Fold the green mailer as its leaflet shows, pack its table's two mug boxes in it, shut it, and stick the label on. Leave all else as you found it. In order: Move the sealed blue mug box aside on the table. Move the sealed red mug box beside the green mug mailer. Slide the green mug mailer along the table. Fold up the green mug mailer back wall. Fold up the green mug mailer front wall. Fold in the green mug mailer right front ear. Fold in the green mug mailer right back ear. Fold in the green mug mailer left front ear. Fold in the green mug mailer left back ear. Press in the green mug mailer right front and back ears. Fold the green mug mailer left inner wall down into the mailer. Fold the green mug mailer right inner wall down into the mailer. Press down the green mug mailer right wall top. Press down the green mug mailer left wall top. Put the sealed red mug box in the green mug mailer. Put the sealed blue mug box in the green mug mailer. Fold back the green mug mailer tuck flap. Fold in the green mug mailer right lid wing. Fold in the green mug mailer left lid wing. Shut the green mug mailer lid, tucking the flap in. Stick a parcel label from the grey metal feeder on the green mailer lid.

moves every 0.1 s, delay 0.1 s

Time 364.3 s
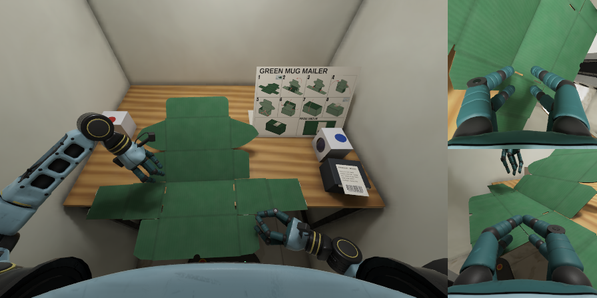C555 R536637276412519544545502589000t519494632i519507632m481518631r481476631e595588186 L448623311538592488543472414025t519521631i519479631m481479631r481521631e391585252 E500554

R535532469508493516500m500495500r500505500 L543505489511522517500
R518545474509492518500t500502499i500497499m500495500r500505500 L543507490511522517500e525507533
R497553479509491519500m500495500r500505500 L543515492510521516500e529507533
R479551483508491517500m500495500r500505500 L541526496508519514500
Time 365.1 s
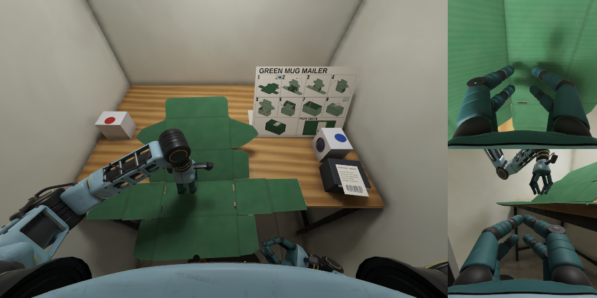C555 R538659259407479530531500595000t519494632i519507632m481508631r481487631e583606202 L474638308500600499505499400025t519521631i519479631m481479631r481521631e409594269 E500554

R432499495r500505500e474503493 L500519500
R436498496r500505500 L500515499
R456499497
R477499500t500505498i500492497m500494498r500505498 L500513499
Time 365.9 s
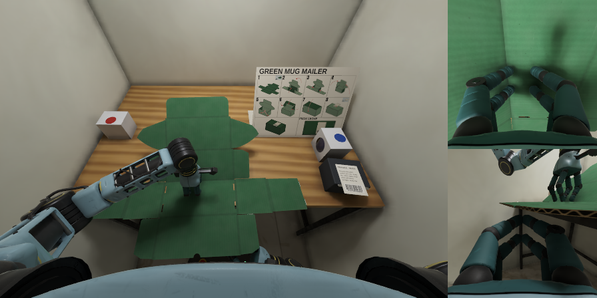C555 R510660258407479529530500596000t519495631i519507632m481505632r481492632e572608201 L476645310500600501504501400025t519520630i519479631m481479631r481520630e411596270 E500554

Lt500491498i500515495m500515495r500486496
R500500503m500495497 Lt500490497i500517494m500517494r500484495
L499511503t500493499i500510497m500510497r500488497
R500501504r500505498 Lt500505503i500489504m500489504r500510504
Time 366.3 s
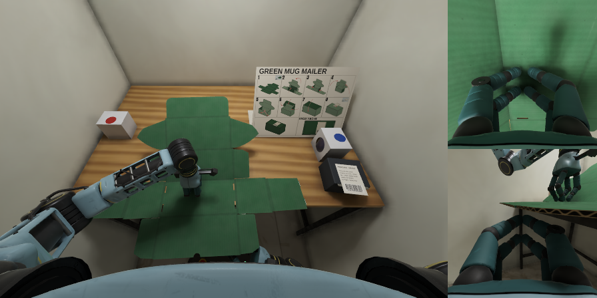C554 R510660259406479529530500596000t519494631i519507632m481504631r481492631e572608202 L476646309501600499503499400004t518514628i519494626m481493626r481507627e411596270 E500554

Lt500508504
Rt500503498 Lt500508504r500513504
Ri500494497 Lt501507504i500491503m500489504r500513504
Lt501507504i500491503m500489503r500513503
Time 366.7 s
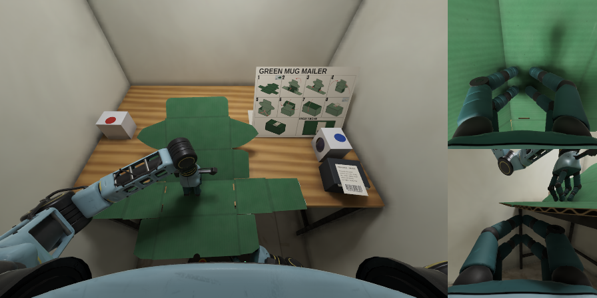C555 R510660259407479529530500596000t519494631i519506632m481504631r481492631e572608202 L476645309501600500504500400018t518518630i519485629m481486629r481514629e411596270 E500554

R500494501r500504498 Li500491503m500489503r500513503
R500481501499500499500i500495497 Lt501507503i500491502m500489503r500513503
R500469501499500497500 Lt501508503m500490503
R499461501499500496500t500503499m500496498 Li500492502m500490503r500510503
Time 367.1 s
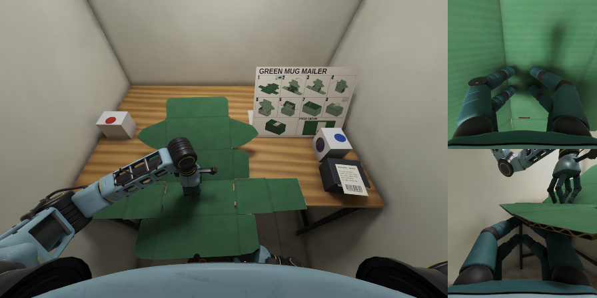C555 R510655259406481529529500596000t519494631i519507631m481504631r481491631e573605197 L476645310501600500504500400022t518519631i519480631m481481630r481520630e411596270 E500554

R499458503498501495500t500506497i500490495m500492496r500508496 Lt501508503i500493502
R499457507498501495500t500517490i500474484m500476484r500525485 Lm500490503r500510503
R499459512498500494500t500527482i500461469m500463470r500537471 Lt501509503m500490502r500510502
R499461519498498492500t500530477i500457460m500459461r500542463 Lm500490502
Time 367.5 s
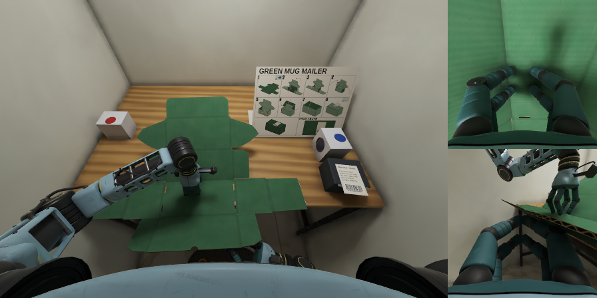C555 R510642260405488530530501595000t519496630i519506631m481503630r481493630e577599190 L476645310500600500504500400024t518519631i519479631m481480631r481520631e411596270 E500554

R499465526498496490500t500530478m500460462
R499470533498494489500 Lr500509502
R499476537497494488500t500529479i500457461 Lt501510502
R498481540497494487500t500525482i500461467m500464468r500537469
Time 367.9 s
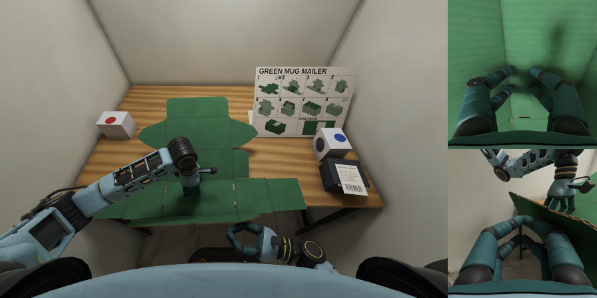C555 R509631268403500524524500597000t519496629i519505630m481502630r481493630e584596190 L476645310500600500504500400025t518519631i519478631m481478631r481521631e411596270 E500554

R498486542497495486500t500520487i500468476m500471477r500530478 Li500496501r500508502
R497491543497494484500t500514492i500476484m500479485r500522486 Lt501510502
R498495534498496487500t500508496i500485491m500487492r500513492e521512541 Lt501510502
R500499508499499497500t500501499i500495497m500497498r500503498e508501510 Lm500493501r500507502
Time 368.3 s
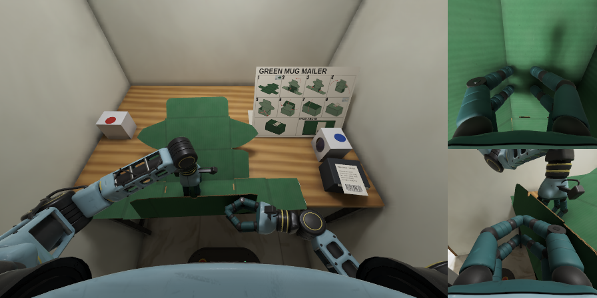C555 R508626283403519517517500599000t519496630i519506631m481502630r481492630e594603207 L476645310500600501504501400025t519520631i519479631m481477632r481522631e411596270 E500554

R502503483502503508500t500499500i500498499m500501499r500500499e494491477 Lm500496501
R502509465503505514500 Li500496501
R501515459503506516500m500501499 Lt501510502
R501521458503507515500 Li500497501m500497501
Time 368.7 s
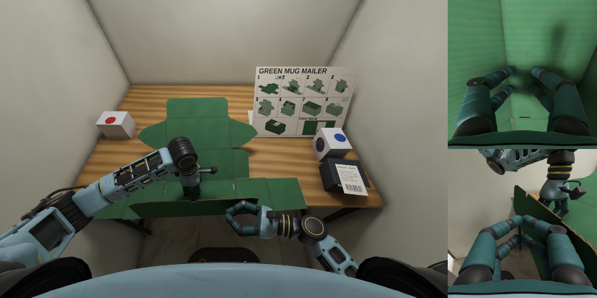C555 R509627276403510521521499598000t519493630i519507631m481504630r481490630e593600200 L476645310500600500504500400026t519520631i519479631m481477631r481522631e411596270 E500554

R501521463503506512500m500499499 Lr500506503
R501515476 Lm500498501
Rr500502499 Lr500505503
Rm500498499
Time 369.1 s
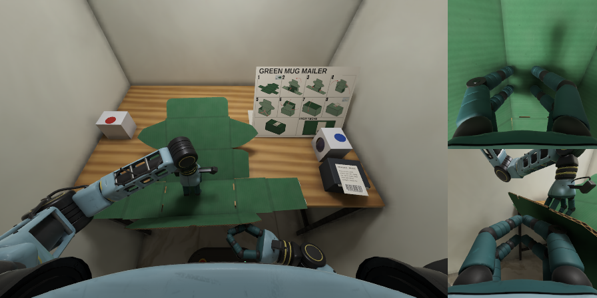C555 R510633265404496527527499596000t519493630i519507631m481505629r481491630e584595189 L476645310500600500504500400027t519522631i519479631m481477632r481522631e411596270 E500554

R499501501499500501500 Lt500508502m500499500
Li500498501r500505502
Lm500499500
R505502503500498499500r500502499 Lt499507502m500501500
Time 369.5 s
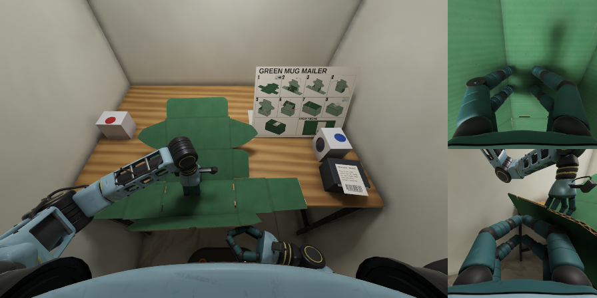C555 R510633264404496527527500596000t519493630i519507631m481505629r481491630e584595189 L476645310500600500504500400027t519522631i519479631m481477632r481522631e411596270 E500554

R517507507499492495500m500497499 Lr500504502
R530512511499487492500r500503499
R537515514499483490500 Lt499506502i500499501m500502500
R539515515499482490500 Lt499504502
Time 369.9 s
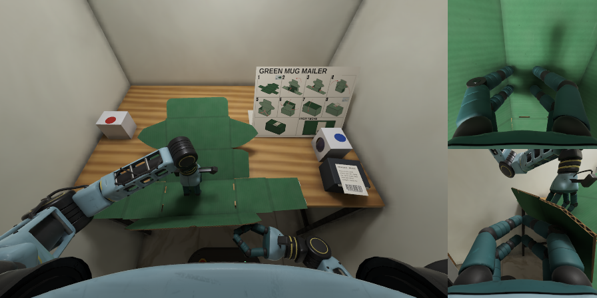C555 R516636266402501517517499598000t519493630i519506631m481505629r481491629e589597193 L476645310500600500504500400030t519524632i519478631m481477632r481521631e411596270 E500554

R539515515499482490500 Lm500503499
R534513517498485491500 Lt500502502
R524507524499491494500 Lm500504499
R512501530 Lt500501501r500504501
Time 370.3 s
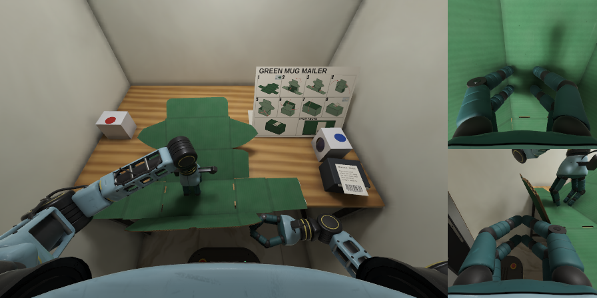C555 R529641271401512497497500600000t519493630i519506631m481505629r481491630e600599205 L476645310500600500504500400029t518524632i519478632m481478631r481521632e411596270 E500554

R503495533 Lt500501501i500501500m500502500r500503501
R498493534 Lt500500501m500499500
R494493533 Lm500499500
R489494532 Lt500499500i500501499
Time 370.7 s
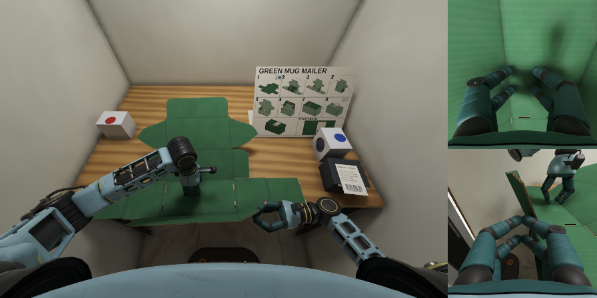C555 R531639282401514495495500600000t519493630i519506630m481505629r481491630e601602215 L476645310501600500504500400029t518523632i519478632m481480631r481521632e411596270 E500554

R484496529t500496501i500504501m500504502r500497502 Li500502499
R479497526t500498501i500503501m500502502r500499502 Lt500498500r500503501
R474497520r500500501
R470497513m500499501r500503500 Lt500497500i500503500
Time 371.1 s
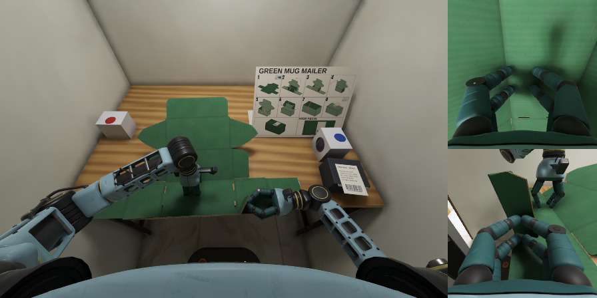C555 R525638291401514495495500600000t519490631i519505630m481507631r481490631e598606223 L476645309500600499504499400029t518523631i519478631m481479631r481521631e411596270 E500554

R468497503t500501500r500504500
R470496495500500499500r500504500 Lt501497500
R476496488500500497500t500500499i500499499m500495498r500504499 Lt501496500
R483496487500500496500t500513492i500479487m500476486r500522487 Li500503500
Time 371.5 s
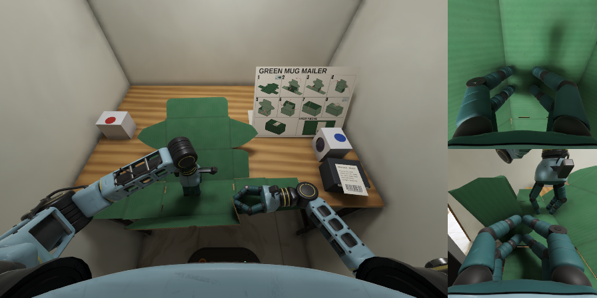C555 R514636291401515495495500600000t519491631i519508631m481507632r481493631e594609225 L476645309500600499504499400028t518523631i519479631m481479631r481521631e411596270 E500554

R491498491t500524483i500464471m500462469r500535472 Lt501495500
R503499496500500498500t500527481i500463466m500459462r500538465
R525500501500500496500t500520487i500470476m500465471r500531475 Lm500501501
R544500505500500494500t500513492i500478484m500473480r500523483 Lt501494500
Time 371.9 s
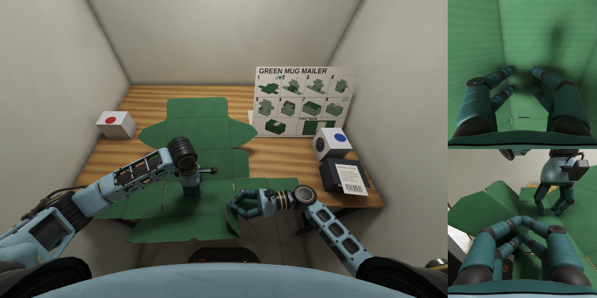C555 R513636288402518495495499600000t519494628i519504628m481505631r481496629e595608223 L476645309501600500504500400028t518523631i519479631m481479631r481521631e411596270 E500554

R554500509500500491500t500507496i500486491m500481488r500514490 Li500504500
R551500518500500490500t500501499i500496497m500491494r500506496
R538501534500500488500t500496501i500504501m500500499r500498500 Lt501494499i500499500
R525503549500500488500t500496501i500504501 Lt501493499
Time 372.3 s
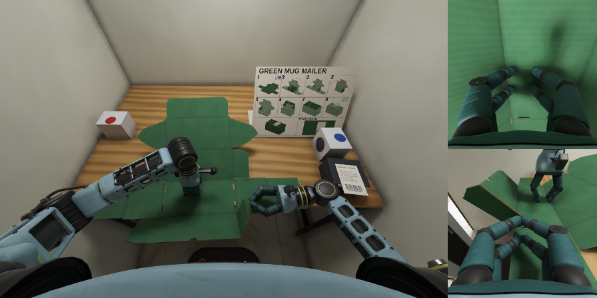C554 R532636294405530496495500600000t519492629i519505628m481505630r481493629e605602225 L476645309500600500503500400024t518522631i519482631m481479631r481520631e411596270 E500554

R515503558500500487500m500500499r500499500
R510503554500500488500t500508496i500488493m500486491r500513492 Li500498500
R506502535t500521488i500471479m500471477r500529478
R502501517t500528480i500462466m500463463r500537465 Li500498500m500502500
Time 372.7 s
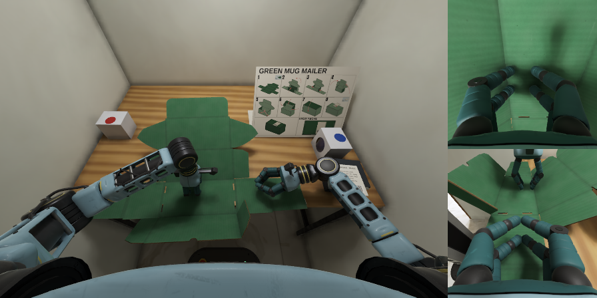C555 R537637309409542495495500600000t519492628i519504627m481504629r481493628e605603238 L476645309500600500503500400024t519521631i519480631m481479631r481520631e411596270 E500554

Rt500522486i500469475m500468472r500531473
Rt500516491i500477483m500475481r500524482
Rt500510495i500484490m500483488r500516489
Rt500504499i500493496m500492495r500507496 Lr500504501
Rt500497501i500503501m500502500r500498500 Lt500494499
R499501501t500495502i500506502m500504502r500495502
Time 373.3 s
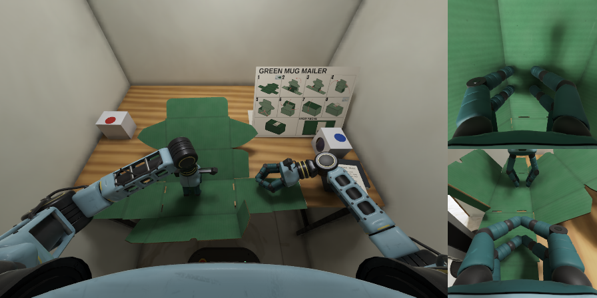C555 R537637312410543496495500600000t519493628i519503627m481504628r481493627e604603241 L476645309500600500503500400025t519521631i519479631m481479631r481520631e411596270 E500554

R498502501i500505502 Lm500503500
Rt500501500i500498500m500498499r500501500 Li500499501
R499501501t500516492i500478487m500479486r500522487 Lt500495500
Rt500527483i500464471m500465470r500536471 Lm500503501
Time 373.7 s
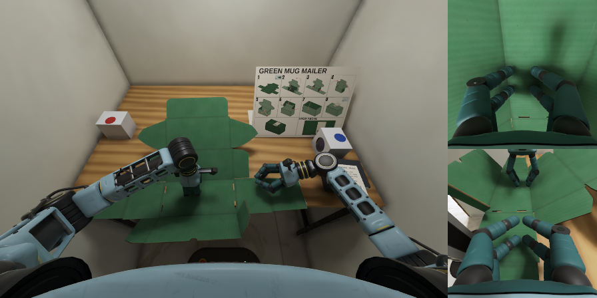C555 R537637312410543496495500600001t519490629i519506628m481506628r481490628e604603241 L476645309500600500503500400024t519520631i519480631m481479631r481521631e411596270 E500554

Rt500525483i500466470m500466469r500535470
Rt500519488i500474479m500473478r500528479
R500501505500500499500t500513493i500481487m500480486r500520487
R503502523500500495500t500506497i500489493m500489493r500512493
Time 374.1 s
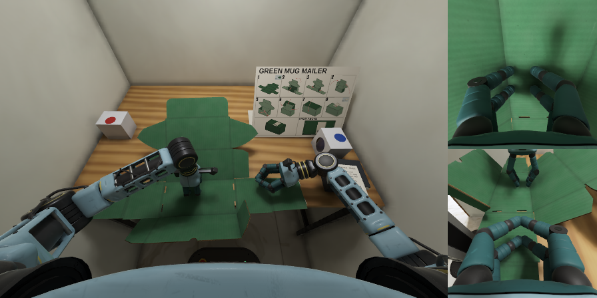C555 R537637312410543496495500600000t519493627i519503626m481503627r481493626e604603241 L476645309500600500503500400024t519520631i519480631m481480631r481521631e411596270 E500554

R506503542500500491500t500500501i500498499m500498499r500503499 Lt499496500
R507504556500500489500t500495503i500506503m500505503r500495503
R505505560501500489500t500495502
R500508561t500497501i500505502m500503502 Lm500502500
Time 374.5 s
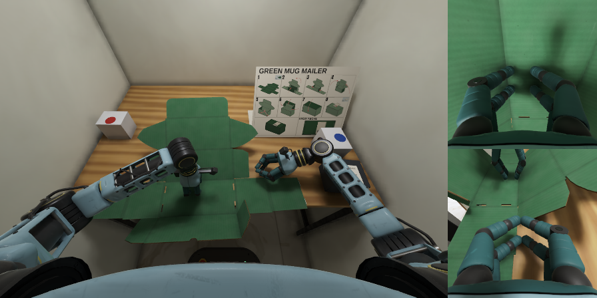C555 R539639328415553495494500600001t519489630i519507628m481507629r481490628e600602256 L476645309500600500504500400024t519520631i519480631m481480631r481521631e411596270 E500554

R490509557501501495500t500512493i500483489m500482489r500518489
R473508542t500525485i500467474m500466473r500534474 Lr500502502
R462506523500501499500t500528481i500463467m500463466r500537467 Li500498501
R470503499500501502500t500522485i500470474m500468472r500532473 Lt500497499i500498500
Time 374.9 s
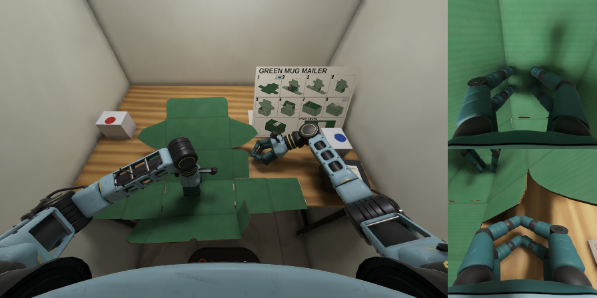C555 R534641342417556495495500600000t519493627i519503626m481503627r481494626e592600269 L476645309500600500504500400024t518520631i519480631m481480631r481521631e411596269 E500554

R487501482500501504500t500516491i500477483m500475481r500525482 Lr500502501
R498499471500500507500t500510495i500484490m500483488r500517489
R501497467500500508500t500504498i500493496m500491494r500509495 Lt500499500i500497501
R500495467500500509500t500498501i500502501m500500501r500500501 Lr500500501
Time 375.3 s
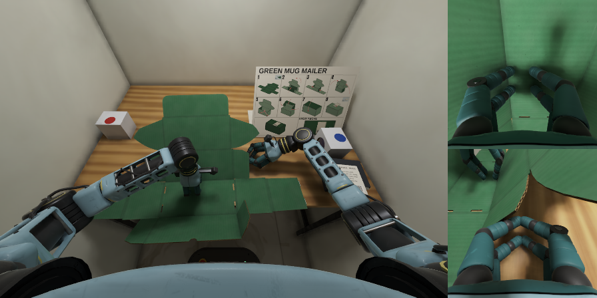C555 R529641335413550496495500600000t519492627i519503626m481504627r481493627e591603263 L476645309499600500504500400021t518518630i519480630m481481631r481522631e411596270 E500554

R498494468499500510500t500495503i500507503m500504503r500495503 Lt500501500
R493492470499500512500m500504502r500496502e508506472 Lt500501501m500500501r500500502
R487490473499500514500t500496502i500504502m500502501 Lt500502501i500496502
R481490476499499515500t500511494i500483490m500482489r500518490 Lr500499502
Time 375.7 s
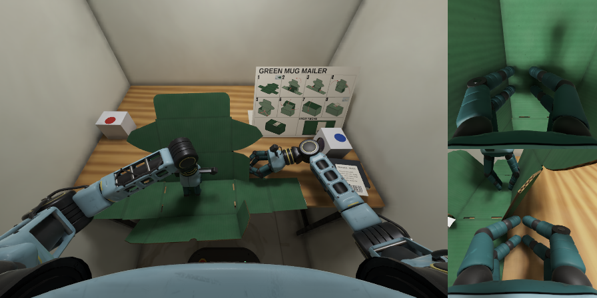C555 R528638326408540496496500600003t519489629i519508628m481507629r481490629e594606255 L476645309499600500504500400021t518518630i519480631m481480631r481522631e411596270 E500554

R476491481499499515500t500523485i500466474m500466473r500534474 Lt500503501
R472493488499499513500t500526482i500463467m500463466r500537467
R469495494499500510500t500521486i500469474m500468472r500532473 Lt500504501i500495501m500499500
R469498500t500515491i500476482m500475480r500525481 Lr500498501
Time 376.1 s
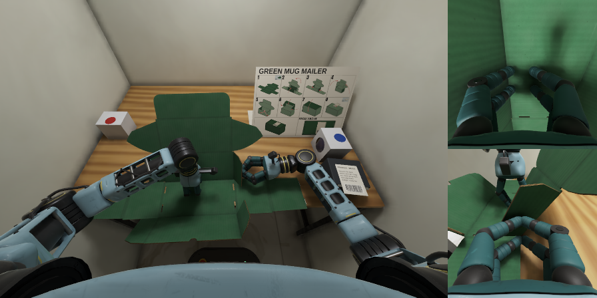C555 R519635319403523495495500600000t518494626i519504626m481503627r481494626e590609249 L476645309499600500504500400022t518518631i519480631m481480631r481522631e411596270 E500554

R471502502500500503500t500509495i500483489m500483488r500517489 Lt500505501
R478504498500500503500t500513493i500479486m500478484r500522485
R484506494500500503500t500523485i500466471m500466470r500536470 Lt500506502r500498502
R489505494t500525484i500465470m500465469r500537469 Li500495502
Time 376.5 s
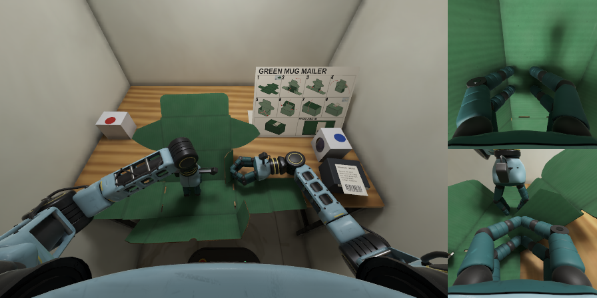C555 R512635319402519495495500600000t518494627i519504626m481503626r481493627e587611250 L476645309499600500504500400023t518519631i519480631m481480631r481521631e411596270 E500554

R499503498500500499500r500538469
R520500506500500492500t501526484i500465470m500464469 Lt500506502
R540497514500500485500m500463469r500538469 Lt500507501
R554496519501500481500t501523486i500468474m500466473r500535473 Lr500498501
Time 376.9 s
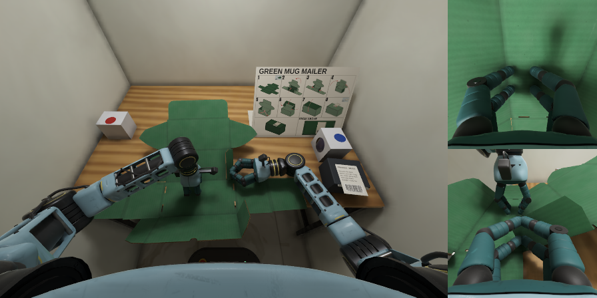C555 R517636319403525495495500600000t519494627i519503627m481503627r481494627e590610250 L476645309500600500504500400024t518519631i519480631m481479631r481521631e412596270 E500554

R554495519501500481500t500518490i500474481m500472479r500528480
R538497513500500486500t500512494i500481488m500480486r500521487
R518498507500500493500t500505498i500490495m500488493r500512494
Rt500499501i500499500m500498499r500503499
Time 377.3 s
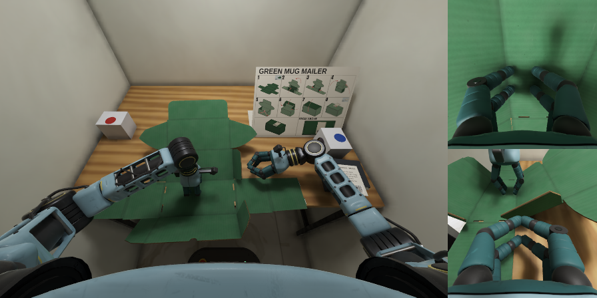C555 R531635324409541496495500600000t519493628i519503627m481503628r481493628e597605252 L476645309499600500504500400026t518522631i519480631m481479631r481521631e411596270 E500554

Rt500496502i500504502m500502501r500498501 Lt500503501
Rm500502501r500498501
Rt500499500i500501500m500499499r500500499
Rt500513493i500481488m500481487r500519488 Li500495502
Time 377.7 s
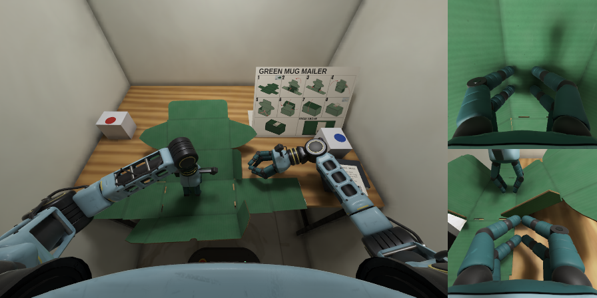C555 R531635324409542496495500600001t519490630i519507629m481506629r481491629e598604253 L476645309500600500504500400026t518522631i519480631m481479631r481521631e411596270 E500554

Rt500525484i500466473m500468472r500533473 Lt500502501
Rt500526482i500466469m500466467r500535468 Lr500497501
Rt500519488i500473479m500474478r500527478
Rt500513493i500481487m500481486r500520486 Lt500501501
Rt500507497i500490494m500490493r500511493
Rt500501500i500499499m500498499r500503499
Rt500495502i500506503m500505503r500495503
hold
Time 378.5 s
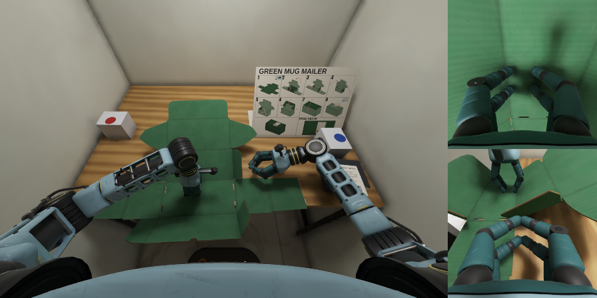C555 R531635324409542496495500600000t519492628i519504627m481505627r481492627e598604253 L476645309500600500504500400026t518521631i519479631m481479631r481520631e411596270 E500554

Rr500497502 Lr500498500
Rt500508496i500488493m500487493r500513493 Lt500501500
Rt500522488i500471479m500470478r500531479
Rt500529480i500462466m500462465r500539466 Lt500500501
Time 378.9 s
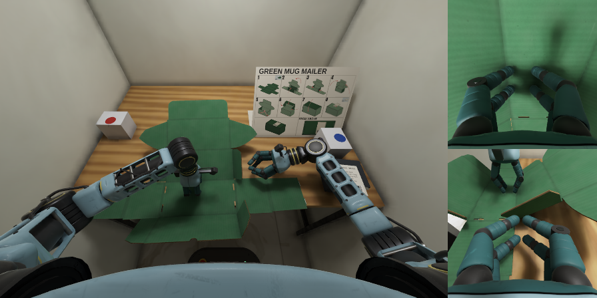C555 R531635324409542496495500600000t519492628i519504627m481504627r481493628e598604253 L476645309500600500504500400026t518522631i519479631m481479631r481521631e411596270 E500554

Rt500522485i500470475m500468473r500532474
Rt500516491i500478484m500475482r500525483
Rt500509495i500486491m500483489r500517490
Rt500503499i500494497m500492496r500508496 Lt501499500
Rt500497502i500504502m500501501r500499501 Li500496501
Rt500495502i500507503m500504502r500496502
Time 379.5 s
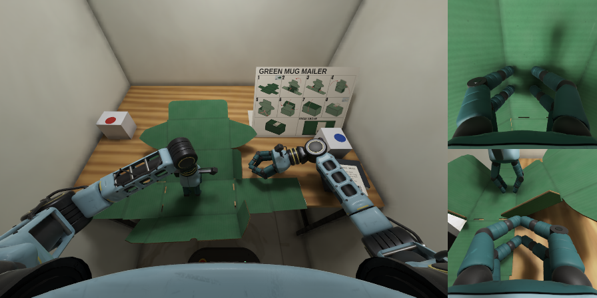C555 R531635324409542496495500600000t519492628i519503626m481504627r481493627e598604253 L476645309500600500504500400026t519521631i519479631m481479631r481521631e411596270 E500554

hold
Rt500504499i500495498m500495497r500505497
Rt500518491i500475484m500476484r500524484 Lm500501501
Rt500528481i500462468m500464467r500537468 Lt500499501
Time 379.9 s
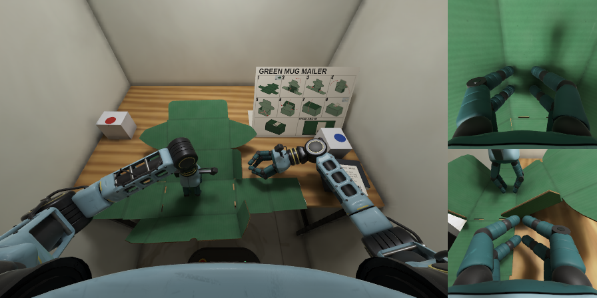C555 R531635324409542496495500600000t519491629i519506628m481505628r481492628e598604253 L476645309500600500504500400026t519521631i519479631m481479631r481520631e411596270 E500554

Rt500523484i500468473m500468472r500533473
Rt500517490i500476482m500475481r500526482 Lt500498501
Rt500510494i500484489m500483488r500518489
Rt500504498i500492495m500491495r500509495 Li500497501
Rt500498501i500502500m500501500r500500501 Lt500498500
Rt500495503i500507503m500505503r500495503
Rm500504502r500496502
Rt500499500i500501500m500499500r500501499 Li500498501m500502500e506513488
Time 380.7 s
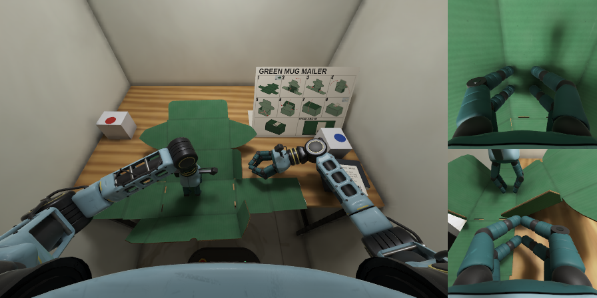C555 R531635324409542496495500600001t519489629i519506627m481506628r481491628e598604253 L476645309500600500504500400026t519521631i519479631m481479631r481520631e411596270 E500554

Rt499515492i500480488m500479487r500522487 Le512521481
Rt499527483i500465472m500464471r500536472 Le516525476
Rt500526481i500466469m500464467r500536468 Le514520480
Rt500520486i500472477m500470474r500530475 Lt500497500
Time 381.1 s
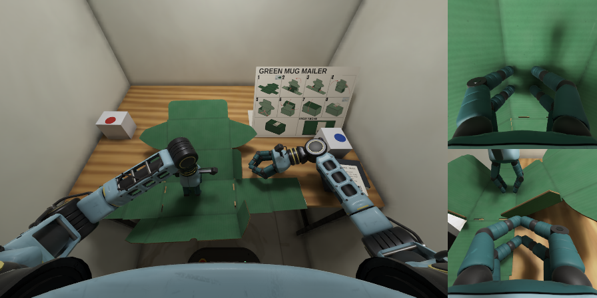C555 R531635324409542496495500600000t518493627i519503625m481504627r481494627e598604253 L476645309500600500504500400026t519521631i519479631m481479631r481521631e414601266 E500554

Rt500515491i500480485m500477482r500523483
Rt500509495i500488492m500485489r500515490
Rt500502499i500496498m500493496r500507496
Rt500496502i500505502m500502501r500498501 Li500498501
Rt500495503i500508504m500504503r500496503
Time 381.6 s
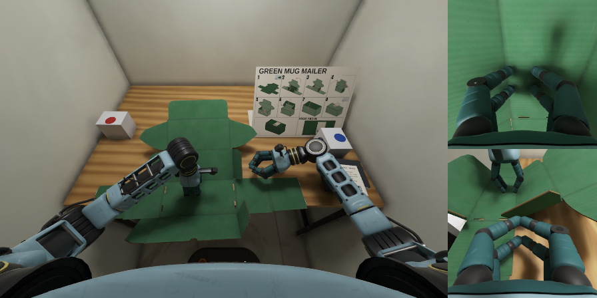C555 R531634324409542496495500600000t519492627i519503625m481504626r481493627e598604253 L476645309500600500504500400026t519521631i519479631m481479631r481521631e417603263 E500554

R500498497500500499500t500495502m500504502r500496502 L498511501t500493500i500505500m500506500r500494500
R502487481500500497500t500494502i500509504m500509503r500492503 L498504501t500494500
R502475464500500494500t500489502i500514503m500516503r500486503 L495493499500499499500i500506500
R497467453500500490500t500487501i500516502m500519502r500484502 L484476494501499498500t500493500i500506500m500506500r500494500e481491497
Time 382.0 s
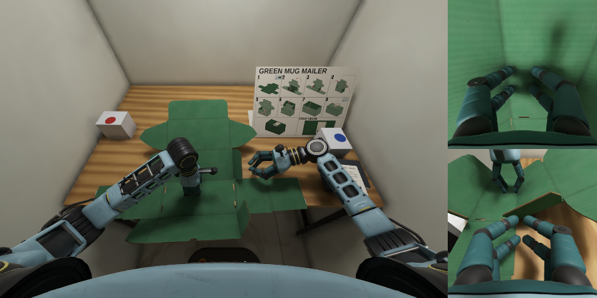C555 R532633322410543496495500600008t519486630i519510629m481508629r481488629e600604250 L476645309500600500504500400025t519521632i519480632m481482631r481518631e417603263 E500554

R489465452501499486500r500488501 L472461486501499494500t500494500i500506500m500506500r500495500e466484489
R479471460501499482500t500496500i500507500m500507500r500494500 L459463481501499488500t500494500i500506500m500506500r500495500
R471479473500499479500i500502500r500499500 L451475481501498482500t500493500i500506500m500506500r500494500
R467485485500499478500t500501500m500499500r500501500 L447486483501498478500t500494500i500506500m500506500r500495500
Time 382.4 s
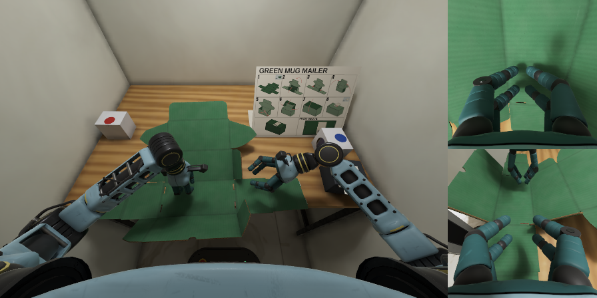C555 R529622306418557496495500600035t519474631i519525631m481526631r481474631e610598241 L469635305507600501505501400009t519512632i519487632m481488631r481512631e407599258 E500554

R466488492501500477500t500501500i500499500 L447490485501498477500t500494500i500506500m500506500r500494500
R466490494501500477500t500501500r500502500 L449492485501498476500t500498499i500503499m500502499r500498499e452445438
R465492494502500477500t500501500m500499500 L452492485502498476500t500485492i500522488m500522488r500478488e468451440
R465494494502500477500t500501500i500499500m500499500 L456495484503498477500t500474483i500537472m500537472r500463472e488472439
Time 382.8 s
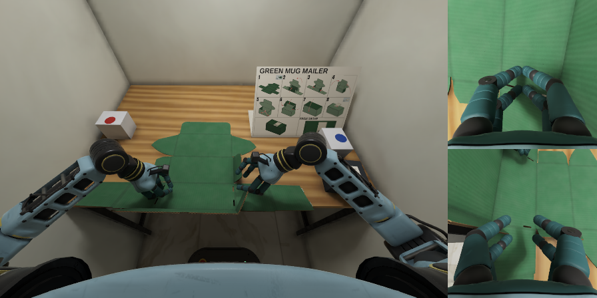C555 R519619302437577496495501600033t519475631i519525631m481525631r481475631e606598253 L452631299534594502508500400000t519506632i519492632m481493632r481507632e387584237 E500554

R464496495502500477500t500501500m500499500 L458498482503497477500t500473481i500538469m500538469r500462469
R462501495501500476500m500499500 L462504478503495477500t500480487i500531478m500530478r500470478
R460506495501500476500t500501500i500499500m500499500r500501500e444491548 L466508473504494477500t500486492i500522486m500522486r500478486
R458513495502500477500m500499500e445482546 L471512469504493478500t500493497i500513493m500513493r500488493
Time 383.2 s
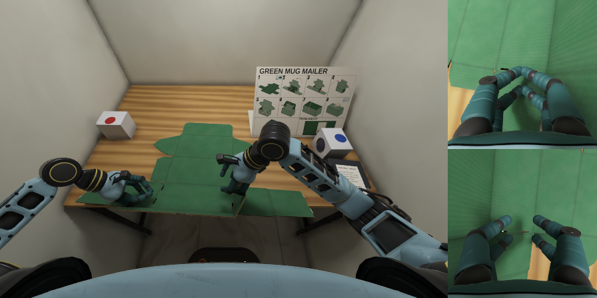C555 R505618300464593498495501600032t519476631i519524631m481524631r481476631e584599275 L436630293562578508512500401000t519504630i519494631m481495631r481505630e389582211 E500554

R458520495502500477500e447474543 L475514466504493478500t500500499i500503498m500502498r500498498
R459531495502500479500e446473535 L478516465504492478500t500500499i500502498m500502498r500498498
R463541496501500481500e447482520 L480517463504492477500t500500499m500502498r500498498
R472552497501500488500e460496504 L482518458504492478500
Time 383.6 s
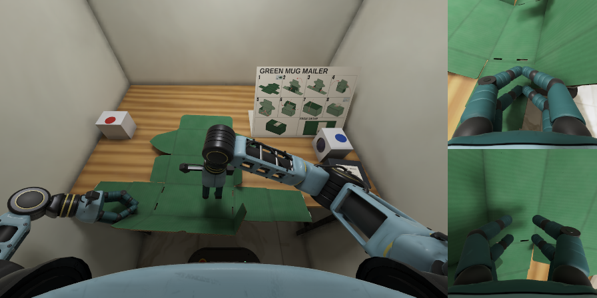C555 R492624299489599499495500600030t519477631i519523631m481523631r481477631e570592286 L429633283577561516520501402000t519506630i519493631m481494631r481507630e398585200 E500554

R481555498500500494500 L485518451504494480500
R491545498500500499500 L493517442503496486500
R498530498 L500514441502498492500r500497499e528497472
R501520498 L504509458
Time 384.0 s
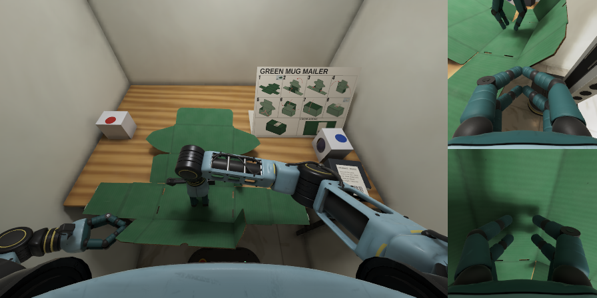C555 R484643299502600500495500600030t519477631i519523631m481523631r481477631e559592286 L424640265588539526528500404000t519506630i519493630m481494630r481507630e411587188 E500554

R501515498 L503504478t500501501i500499501m500499501r500501501
R501513499
hold
R501513500t500498501i500499501 Lt500502500i500499500m500498500r500502500
